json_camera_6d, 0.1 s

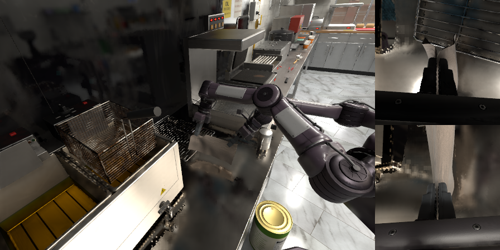R 213 96 896, -61 66 43, 48 -11 87, 3. L 51 45 975, -26 90 34, 49 -18 85, 3. Camera 720, -7 -83 -55
{"right": {"position": [0.213, 0.096, 0.896], "rotation": [-0.625, -0.739, 0.252, 0.482, -0.111, 0.869], "gripper": 0.003}, "left": {"position": [0.051, 0.045, 0.975], "rotation": [-0.832, -0.389, 0.397, 0.492, -0.183, 0.851], "gripper": 0.003}}

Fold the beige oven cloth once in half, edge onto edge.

{"right": {"position": [0.200, 0.110, 0.876], "rotation": [-0.612, -0.739, 0.283, 0.470, -0.051, 0.881], "gripper": 0.005}, "left": {"position": [0.038, 0.059, 0.955], "rotation": [-0.824, -0.393, 0.409, 0.479, -0.096, 0.873], "gripper": 0.001}}
